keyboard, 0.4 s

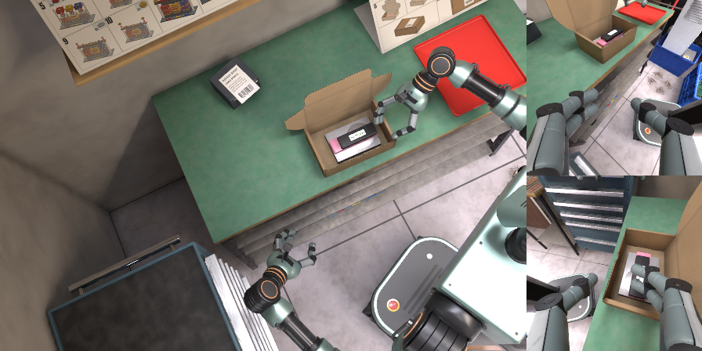R 151 1596 595, -57 65 -50, -66 1 76, 46, tips 0 -32 146, 12 31 147, -12 31 147. L -103 1594 272, 37 64 67, 87 0 -48, 46, tips 0 32 145, 12 -30 147, -12 -31 147. Base. Camera 2571, -12 95 28, 99 13 0

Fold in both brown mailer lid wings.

R> d1 w1 x1 L> d1 r1 w1 B 3 15 -3.3
